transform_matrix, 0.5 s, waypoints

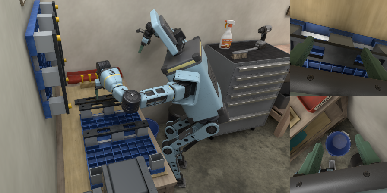R 455 -350 228, 37 3 -93, 9 -100 0, 61. L 549 265 144, -1 0 -100, -86 -51 1, 90. Base. Camera 104 1420 974, 13 -82 -56, -98 -19 5
right matrix: 0.923 0.086 0.375 0.455 0.079 -0.996 0.033 -0.350 0.376 -0.001 -0.927 0.228; gripper: 0.061
left matrix: 0.505 -0.863 -0.008 0.549 -0.863 -0.505 -0.002 0.265 -0.003 0.008 -1.000 0.144; gripper: 0.090
base: 0.000 0.000 0.000

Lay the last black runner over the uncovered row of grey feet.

right matrix: 0.923 0.086 0.375 0.455 0.079 -0.996 0.034 -0.351 0.376 -0.002 -0.926 0.228
left matrix: 0.513 -0.858 -0.009 0.627 -0.858 -0.513 -0.002 0.142 -0.003 0.009 -1.000 0.078
